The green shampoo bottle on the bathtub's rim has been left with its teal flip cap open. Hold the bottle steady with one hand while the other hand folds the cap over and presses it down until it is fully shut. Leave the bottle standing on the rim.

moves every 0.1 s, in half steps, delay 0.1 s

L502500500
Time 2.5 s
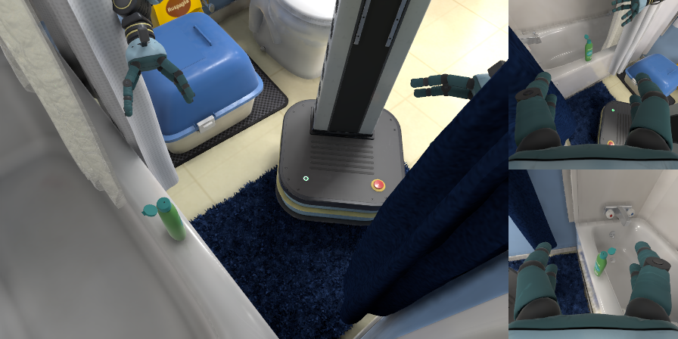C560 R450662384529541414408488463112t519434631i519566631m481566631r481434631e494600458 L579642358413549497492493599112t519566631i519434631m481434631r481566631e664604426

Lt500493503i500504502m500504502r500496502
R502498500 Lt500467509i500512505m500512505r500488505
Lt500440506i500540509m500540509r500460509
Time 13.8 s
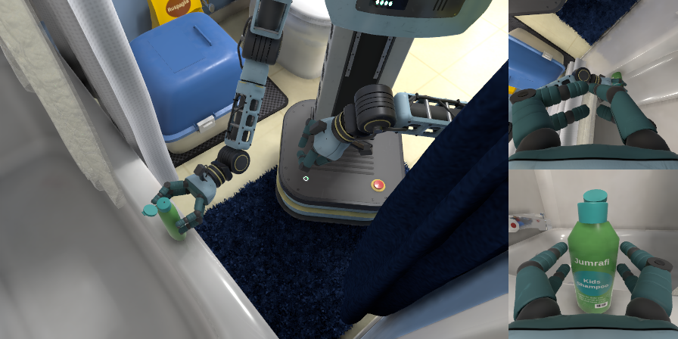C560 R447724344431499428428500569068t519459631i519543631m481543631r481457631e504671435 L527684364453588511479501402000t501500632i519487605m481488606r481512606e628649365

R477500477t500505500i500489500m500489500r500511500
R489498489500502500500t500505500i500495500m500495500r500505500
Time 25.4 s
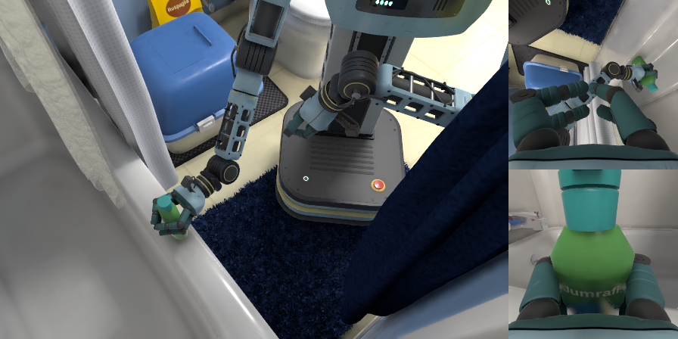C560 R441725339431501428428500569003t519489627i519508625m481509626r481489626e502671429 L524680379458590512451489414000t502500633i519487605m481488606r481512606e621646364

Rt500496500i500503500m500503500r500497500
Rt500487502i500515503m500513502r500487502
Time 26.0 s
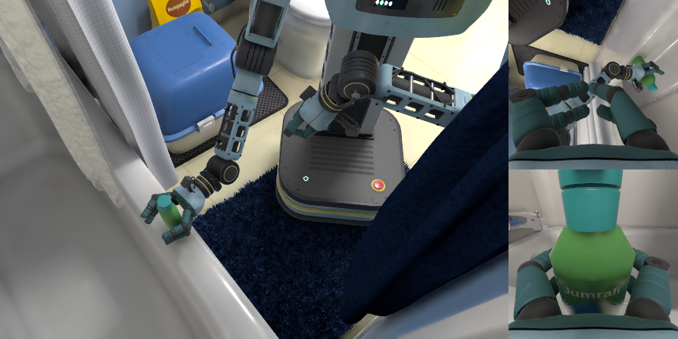C560 R441725338431501428428500569071t519455631i519542631m481542630r481457631e502671428 L524680379458590512451489414000t502500633i519487605m481488606r481512606e621646364

Rm500501501
R508498506t500489500i500511500m500512500r500489500
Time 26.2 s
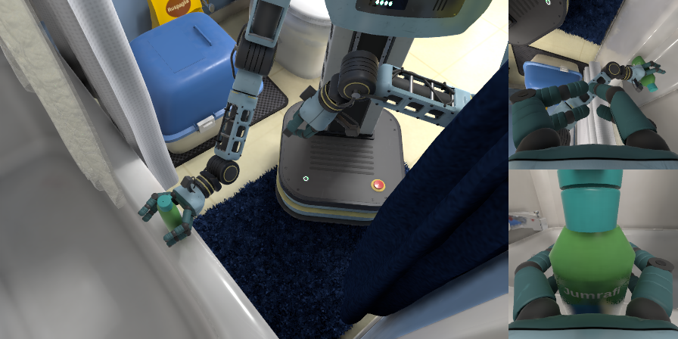C560 R441725338431501428428500569076t519454631i519546631m481546631r481454631e502671428 L524680379458590512451489414000t502500633i519487605m481488606r481512606e621646364

R517500515498500502500t500485500i500516500m500516500r500484500
R534500532
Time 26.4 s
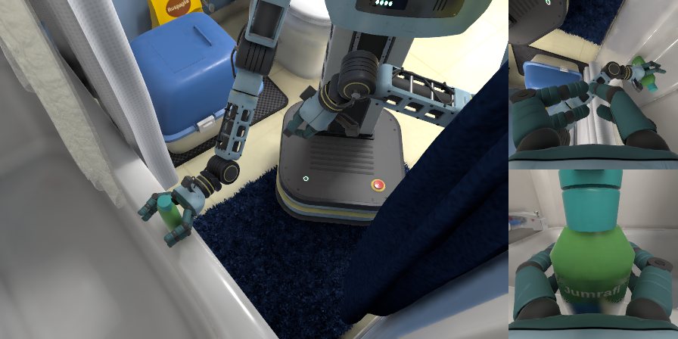C560 R442725339431501428428500569086t519448631i519551631m481551631r481449631e502671428 L524681379458590512451489414000t502500633i519487605m481488606r481512606e621646364

R551496551t500494500
R570486570
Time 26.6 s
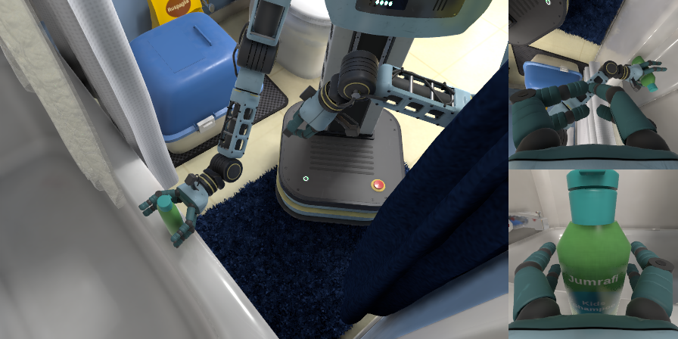C560 R444725341431500428428500569104t519440631i519560631m481560631r481440631e503671430 L524681379458590512451489414000t502500633i519487605m481488606r481512606e621646364

R585472585
R590454591
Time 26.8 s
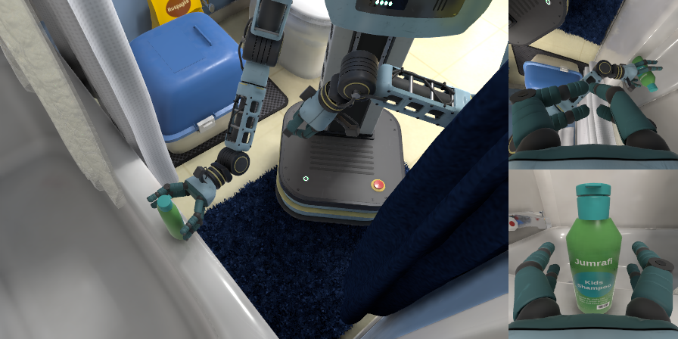C560 R450724347431501428428500569107t519439631i519562631m481561631r481438631e506671436 L524681379458590512451489414000t502500633i519487605m481488606r481512606e621646364

R588436589
R571432574
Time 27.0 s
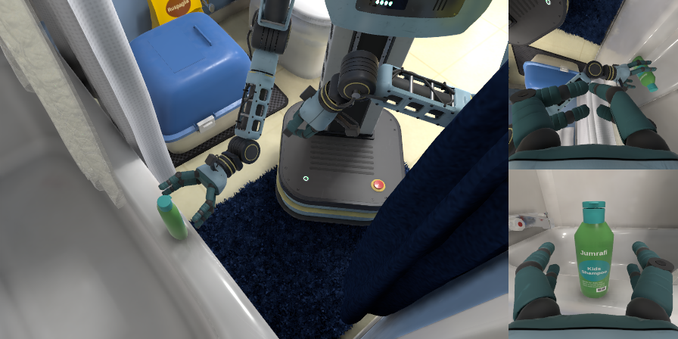C560 R457721354431501428428500569107t519439631i519562631m481561631r481438631e511670446 L524680379458590512451489414000t502500633i519487605m481488606r481512606e621646364

R551440555
R530458534
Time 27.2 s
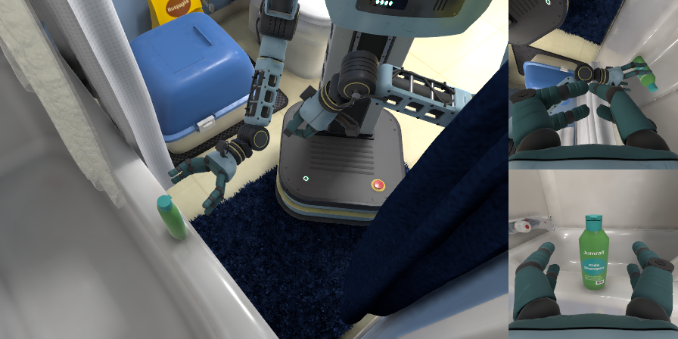C560 R462716360431501428428500569107t519439631i519562631m481561631r481438631e516668455 L524680379458590512451489414000t502500633i519487605m481488606r481512606e621646364

R517476517
hold
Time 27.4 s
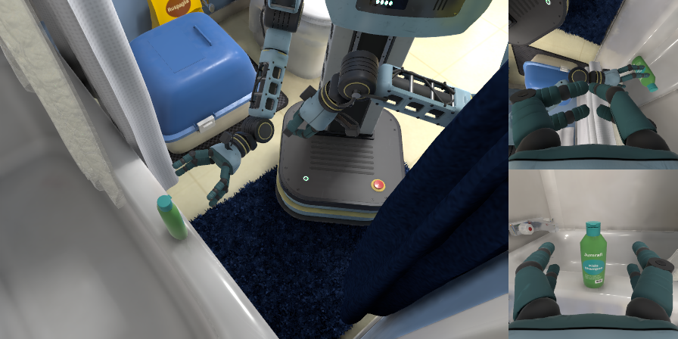C560 R465713362431501428428500569107t519439631i519562631m481561631r481438631e519665460 L524680379458590512451489414000t502500633i519487605m481488606r481512606e621646364

hold
hold
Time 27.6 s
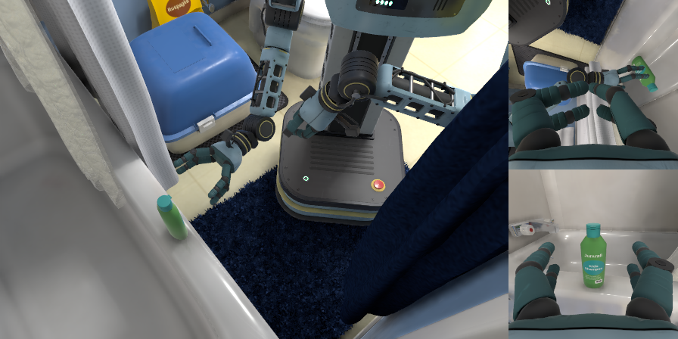C560 R465712363431500428428500569107t519439631i519562631m481561631r481438631e520665461 L524680379458590512451489414000t502500633i519487605m481488606r481512606e621646364

hold
hold
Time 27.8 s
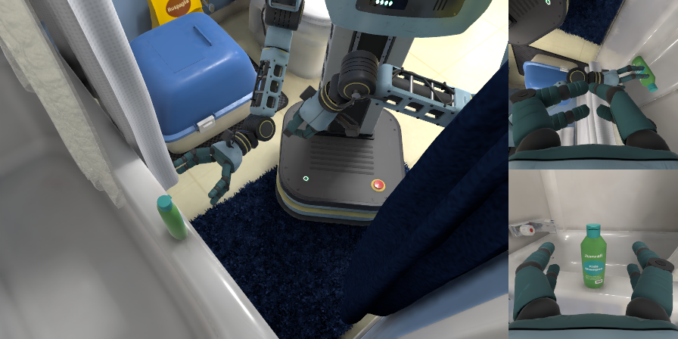C560 R465712363431500428428500569107t519439631i519562631m481561631r481438631e520665461 L524680379458590512451489414000t502500633i519487605m481488606r481512606e621646364

hold
hold
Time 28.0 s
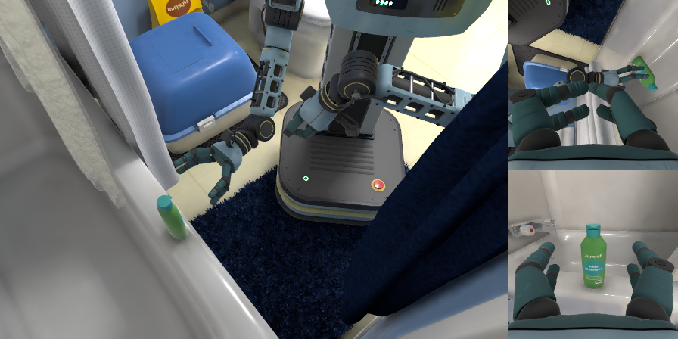C560 R465712363431500428428500569107t519439631i519562631m481561631r481438631e520665461 L524681379458590512451489414000t502500633i519487605m481488606r481512606e621646364

hold
hold
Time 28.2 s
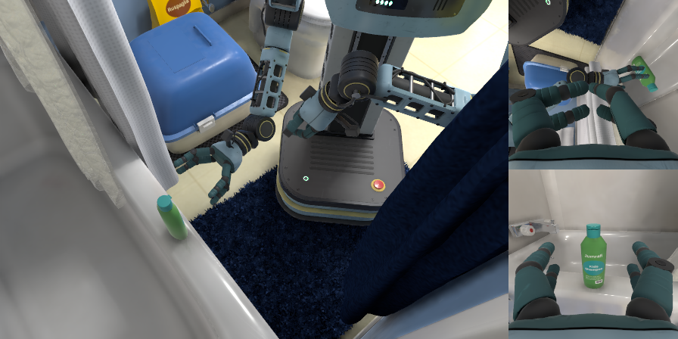C560 R465712363431500428428500569107t519439631i519562631m481561631r481438631e520665461 L524681379458590512451489414000t502500633i519487605m481488606r481512606e621646364

done
